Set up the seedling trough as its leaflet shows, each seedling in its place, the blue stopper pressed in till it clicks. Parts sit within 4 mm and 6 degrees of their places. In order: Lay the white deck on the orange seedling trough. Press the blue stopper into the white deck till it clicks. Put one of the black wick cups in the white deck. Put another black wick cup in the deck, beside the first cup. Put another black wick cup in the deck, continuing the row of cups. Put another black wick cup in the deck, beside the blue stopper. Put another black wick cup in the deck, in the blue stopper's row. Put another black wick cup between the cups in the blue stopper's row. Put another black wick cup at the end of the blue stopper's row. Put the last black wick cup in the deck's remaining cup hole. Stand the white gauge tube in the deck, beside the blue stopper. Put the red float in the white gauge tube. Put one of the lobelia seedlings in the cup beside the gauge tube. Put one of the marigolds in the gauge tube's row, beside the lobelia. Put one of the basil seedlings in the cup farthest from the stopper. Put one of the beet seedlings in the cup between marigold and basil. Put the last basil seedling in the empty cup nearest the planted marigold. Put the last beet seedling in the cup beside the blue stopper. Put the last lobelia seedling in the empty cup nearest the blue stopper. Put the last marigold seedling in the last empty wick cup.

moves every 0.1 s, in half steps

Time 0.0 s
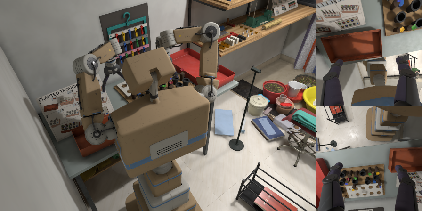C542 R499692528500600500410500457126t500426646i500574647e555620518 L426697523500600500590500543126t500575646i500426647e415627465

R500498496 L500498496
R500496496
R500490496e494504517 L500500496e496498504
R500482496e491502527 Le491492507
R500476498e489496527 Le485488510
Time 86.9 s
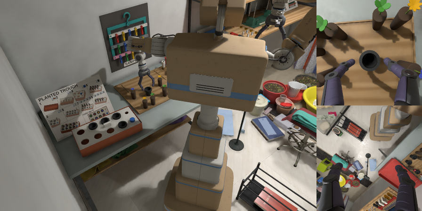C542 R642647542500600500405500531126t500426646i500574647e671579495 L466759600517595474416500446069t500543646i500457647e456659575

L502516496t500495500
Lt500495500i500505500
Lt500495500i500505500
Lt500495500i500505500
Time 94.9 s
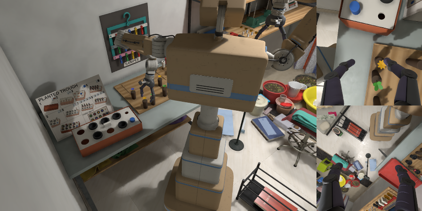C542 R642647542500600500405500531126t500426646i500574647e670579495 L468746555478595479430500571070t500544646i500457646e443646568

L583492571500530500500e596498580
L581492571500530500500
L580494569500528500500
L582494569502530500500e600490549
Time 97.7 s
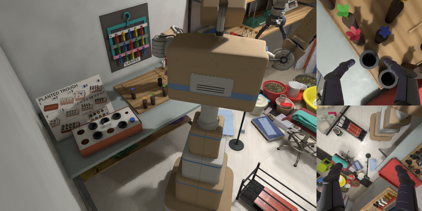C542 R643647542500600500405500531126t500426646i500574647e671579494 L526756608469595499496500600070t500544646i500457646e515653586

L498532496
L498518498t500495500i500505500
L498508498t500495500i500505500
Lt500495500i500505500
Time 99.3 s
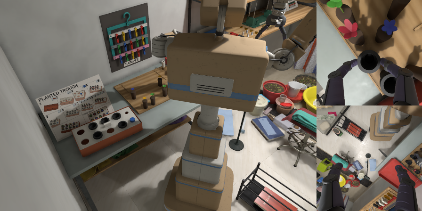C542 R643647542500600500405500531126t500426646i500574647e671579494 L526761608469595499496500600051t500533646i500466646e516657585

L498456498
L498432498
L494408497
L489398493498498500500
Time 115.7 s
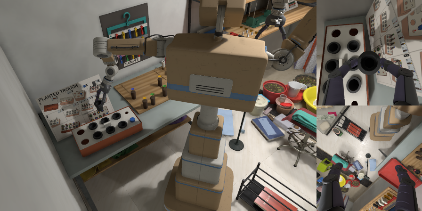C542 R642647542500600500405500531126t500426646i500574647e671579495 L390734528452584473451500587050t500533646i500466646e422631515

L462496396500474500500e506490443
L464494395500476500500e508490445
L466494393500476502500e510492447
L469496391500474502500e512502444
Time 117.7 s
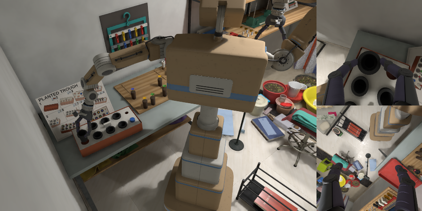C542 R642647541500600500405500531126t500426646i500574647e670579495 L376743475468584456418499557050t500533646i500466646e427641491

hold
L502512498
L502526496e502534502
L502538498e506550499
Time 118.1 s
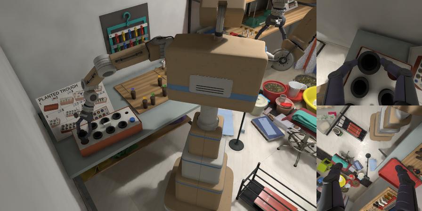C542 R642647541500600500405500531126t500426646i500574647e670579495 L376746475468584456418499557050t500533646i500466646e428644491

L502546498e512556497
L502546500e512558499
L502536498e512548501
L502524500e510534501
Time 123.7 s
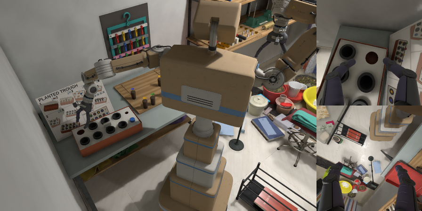C542 R642662525500600500410500544126t500426646i500574647e663594475 L369745497462584460428500569067t500542646i500458647e424651496

L505496506500504500500
L514492517500508500500e500484502
L528490533500516500500e497468510
L540492552500526500500t500502500i500498500e494458521
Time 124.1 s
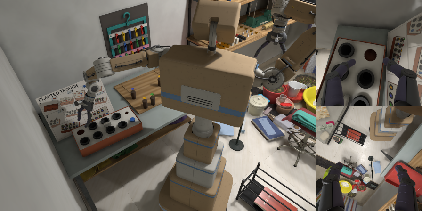C542 R641662525500600500410500544126t500426646i500574647e663594475 L370745499461584462431500572067t500542646i500458647e424648497

L550496565500532500500e493458529
L554498572500536500500e493468531
L557500574500536498500e495480527
L559500576502538498500
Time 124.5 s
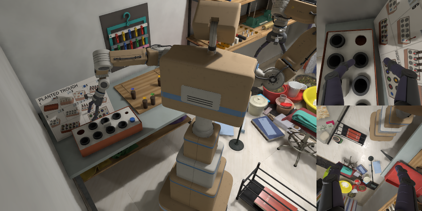C542 R641662525500600500410500544126t500426646i500574647e663594475 L382744516452584474453501588071t500544646i500457647e423641503

L559500576502538500500
L559500574500538500500
L561500576500538500500e492508535
L559500574500538500500e492516535
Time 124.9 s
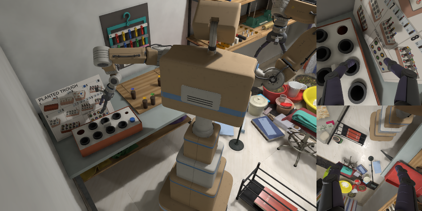C542 R641662525500600500410500544126t500426646i500574647e663594475 L392745531447584487476501597071t500544646i500456647e421641510

L559500574500538500500
L561500576502538500500
L563500573502538500500
L560500570500536498500e498516555
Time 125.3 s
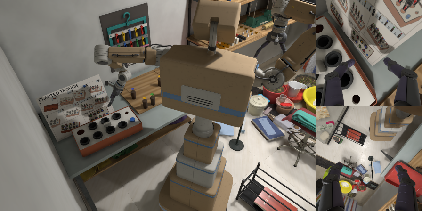C542 R641662525500600500410500544126t500426646i500574647e663594475 L407745550445584504508500600071t500544646i500456647e420644521

L562500571500538498500e499520559
R502498496 L563500573500538500500e503524564
L562500571500538500500
L562498569500538500500
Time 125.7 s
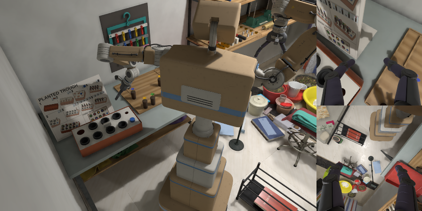C542 R642662525500600500410500544126t500426646i500574647e663594475 L420746566449584519535500594071t500544646i500456647e420648534

L562498569502538500500
L564500569502538500500
L564500569500538500500
L564500569500538500500
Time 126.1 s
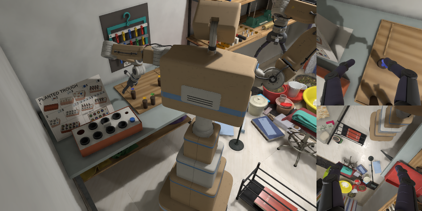C542 R642662525500600500410500544126t500426646i500574647e663594475 L433747582456584532560500580071t500544646i500456647e424651547

L564498569502538500500
L564498567502538500500
L566498567500538500500
L568498567500540498500
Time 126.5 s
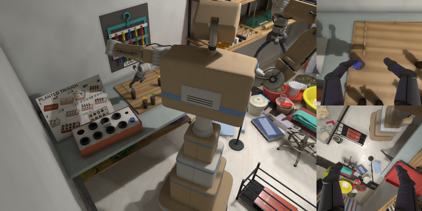C542 R642662525500600500410500544126t500426646i500574647e663594475 L447747598466584543579501561071t500544646i500456647e427654556

L568498569502540498500
L566498567502538500500
L566498567502538500500
L568498565500538498500
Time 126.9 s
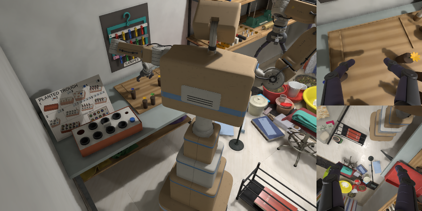C542 R642662525500600500410500544126t500426646i500574647e663594475 L461748613480584551593501536071t500544646i500456647e431655563

L568496565500538498500
L568496565502538498500e526502533
L568498565502538498500e530500537
L568498565502538500500
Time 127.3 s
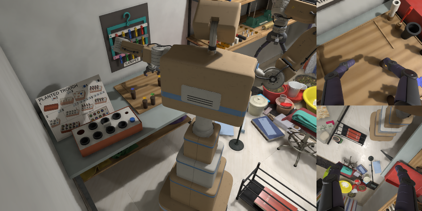C542 R642662525500600500410500544126t500426646i500574647e663594475 L476748628495584554600500509071t500544646i500456647e437656570

L570498565502540500500
L568496563500538498500
L568498563500538498500
L569498563502538500500e551500543
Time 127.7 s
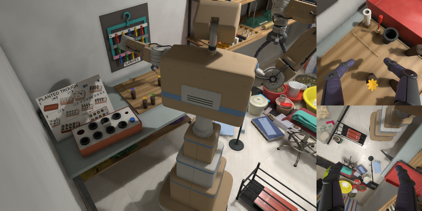C542 R642662525500600500410500544126t500426646i500574647e663594475 L491749642511584553598500480071t500544646i500456647e445658578

L569498563502538500500
L569498563500538500500
L567500559500536500500
L560500552502532498500
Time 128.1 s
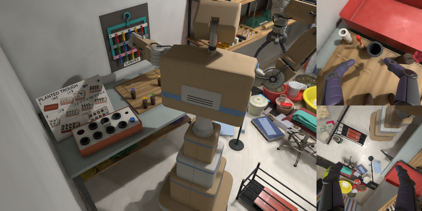C542 R642662525500600500410500544126t500426646i500574647e663594474 L505749655523584548590500457071t500544646i500456647e458659587

L547502539502524498500
L531504527500516500500
L517504512500508500500
L506506501
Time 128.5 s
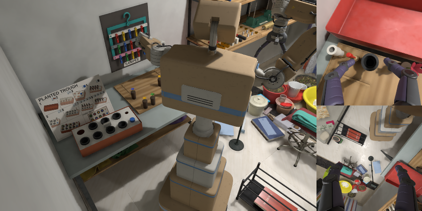C542 R642662525500600500410500544126t500426646i500574647e663594474 L514751663531584544582499442071t500544646i500456647e468661591

L500504496502500500500
hold
hold
hold
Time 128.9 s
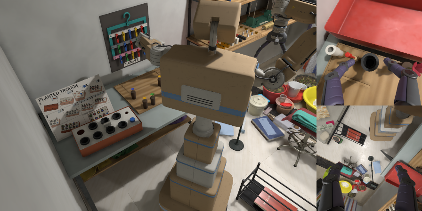C542 R642662525500600500410500544126t500426646i500574647e663594474 L514752663532584544582500442071t500544646i500456647e468662591

L502512498
L502526498
L504532498
L502532498t500495500i500505500
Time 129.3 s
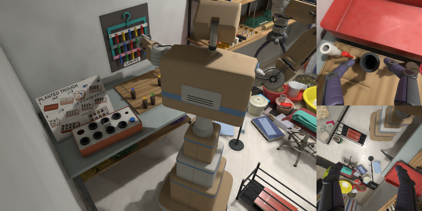C542 R642662525500600500410500544126t500426646i500574647e663594474 L514757663532584544582500442071t500544646i500456647e470665591

L502524496
L500516496t500495500i500505500
Lt500495500i500505500
Lt500495500i500505500
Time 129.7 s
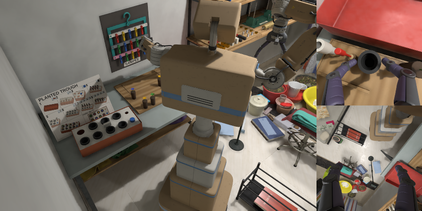C542 R642662525500600500410500544126t500426646i500574647e663594474 L514762663532584544582500442060t500538646i500462647e472668591

Lt500495500i500505500
Lt500495500i500505500
Lt500498499
Lt500493499i500512498
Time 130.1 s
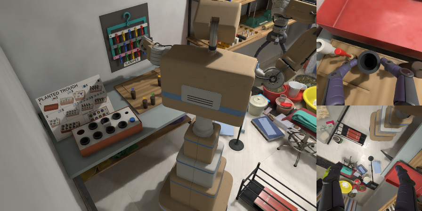C542 R642662525500600500410500544126t500426646i500574647e663594474 L514761663532584544582500442054t500535646i500464647e472668591

Lt500488497i500520495
Lt500486497i500521495
Lt500485497i500521495
hold
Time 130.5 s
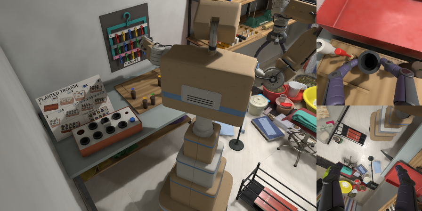C542 R642662525500600500410500544126t500426646i500574647e663594474 L514761663532584544582500442051t500534646i500466646e472668591

hold
L500486496
L500472496
L498448496500498502500
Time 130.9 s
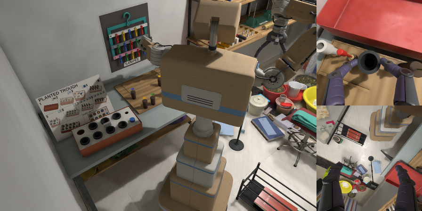C542 R642662525500600500410500544126t500426646i500574647e663594474 L514759663532584545582500442051t500534646i500466646e471666591

L493426491500496502500
L473416477500486500500
L449418461500476500500
L434436449500468500500
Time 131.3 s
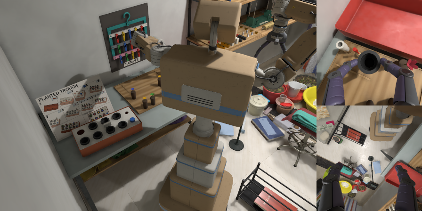C542 R642662525500600500410500544126t500426646i500574647e663594474 L508743659526584548587501451051t500534646i500466646e458656587

L427456444498464500500
L423472442498462500500
L423480440498460500500
L423486438500460500500
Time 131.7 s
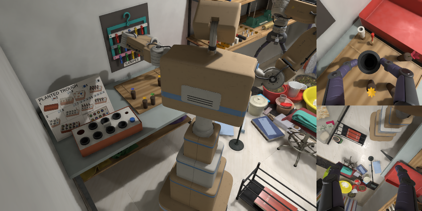C542 R642662525500600500410500544126t500426646i500574647e663594474 L494737649515584553596500472051t500534646i500466646e444653578

L422488436500460502500
L424488436498460502500
L429488438498460500500
L429488438500460500500
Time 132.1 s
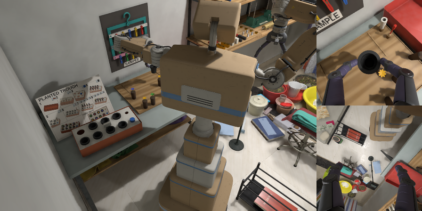C542 R642662525500600500410500544126t500426646i500574647e663594475 L477735636499584554600500501051t500534646i500466646e435653568

L426488436500460502500
L426488432498460502500
L428488432498460500500
L428490432498460500500
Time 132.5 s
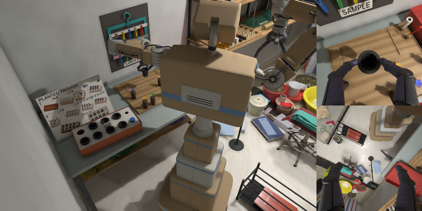C542 R642662525500600500410500544126t500426646i500574647e663594475 L460733621483584551595500532051t500533646i500466646e429653559

L428490432498460502500
L430488431500460502500
L432488431500460502500
L431488427498458502500
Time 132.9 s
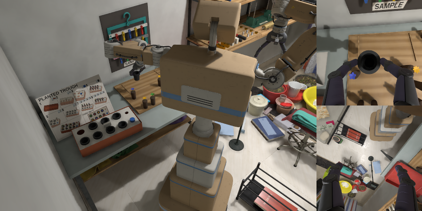C542 R642662525500600500410500544126t500426646i500574647e663594475 L445731606469584545581500558051t500533646i500466646e425652550

Re500500502 L434490429498460502500e489480471
L434490429498460500500e490464469
L433488425498458500500e492456469
L437488427500460502500e494456468
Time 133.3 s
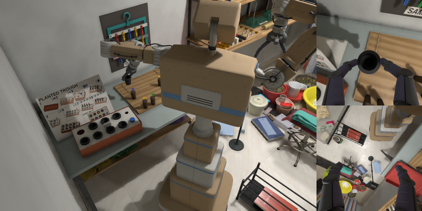C542 R642662525500600500410500544126t500426646i500574647e663594475 L430729591457584533561500579051t500533646i500466646e422646542

L435488427500460502500e499448470
L437488427498462500500e502442468
L437488425498462500500e507436469
L441486426500462500500e509444469
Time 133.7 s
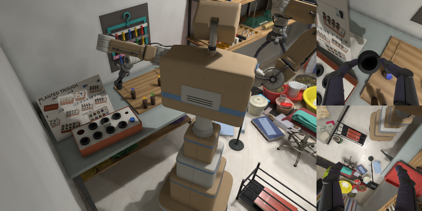C542 R642662525500600500410500544126t500426646i500574647e663594475 L417727575449584519536501593051t500533646i500466646e422634535

L439486424500460500500
L441486422500460500500
L443488420500462500500
L443488420500462500500
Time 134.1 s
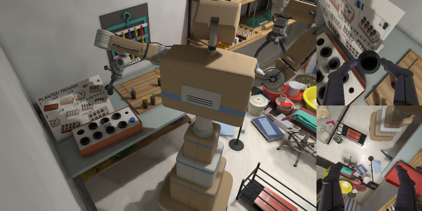C542 R642662525500600500410500544126t500426646i500574647e663594475 L404725559446584504508500600051t500533646i500466646e424625525

L443488420498462500500e507484455
L445486420498460500500e507486457
L447486420500460500500e508490461
L447486420500462500500e508488465
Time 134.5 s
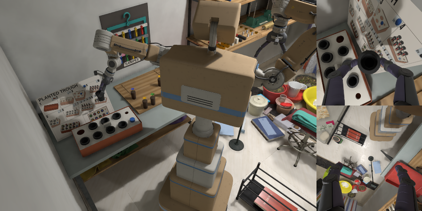C542 R642662525500600500410500544126t500426646i500574647e663594475 L392723542447584488480501598051t500533646i500466646e425622516

L446488418500462500500e507494469
L449488419500462502500e505498473
L448488415500460502500e503502475
L450488415500460500500e502504482
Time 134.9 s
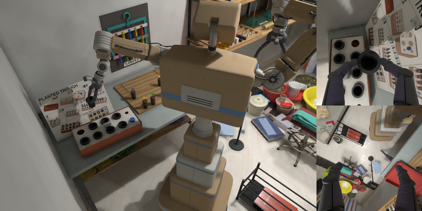C542 R642662525500600500410500544126t500426646i500574647e663594475 L382721527451584476456500590051t500533646i500466646e427621509

L450490415498462500500e498508486
L452496417498462500500e495516491
L454504415500462502500
L457524418500464502500
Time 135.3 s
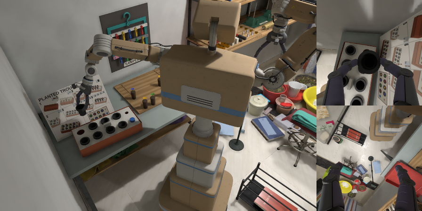C542 R642662525500600500410500544126t500426646i500574647e663594475 L370721506462584461429501571051t500533646i500466646e426625507

L461546426500468500500
L472566449500478500500e479576506
L487576477498490502500e483578506
L499568494498496502500
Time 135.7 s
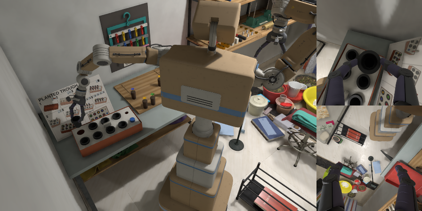C542 R641662525500600500410500544126t500426646i500574647e663594475 L364734495470584455418501558051t500533646i500466646e422639508

L502550500
L502530502
L502514502
L502504500
